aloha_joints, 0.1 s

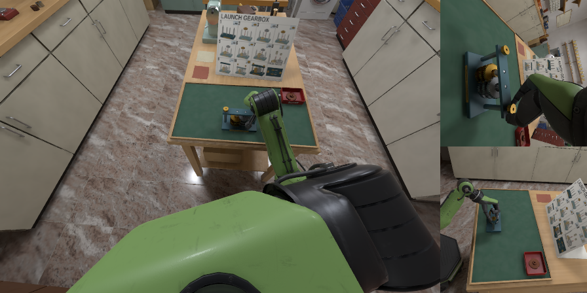R joints 9 19 125 -95 -24, 484 -303 126, 7 -55 -83, 96 26 -9, 11, tips 15 29 125, 15 66 126, 7 44 74, -10 40 66. Torso joints 685. Base. Camera 110 -18 639, 43 -13 -89, -29 -96 0
[0.159, 0.336, 2.190, -1.653, -0.414, 0.12, 0.015, 0.029, 0.125, 0.015, 0.066, 0.126, 0.007, 0.044, 0.074, -0.010, 0.040, 0.066, 0.685, 0.000, 0.000, 0.000]

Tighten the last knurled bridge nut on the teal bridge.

[0.172, 0.339, 2.181, -1.673, -0.346, 0.00, 0.016, 0.040, 0.122, 0.016, 0.056, 0.122, 0.007, 0.044, 0.072, -0.010, 0.040, 0.064, 0.685, 0.000, 0.000, 0.000]
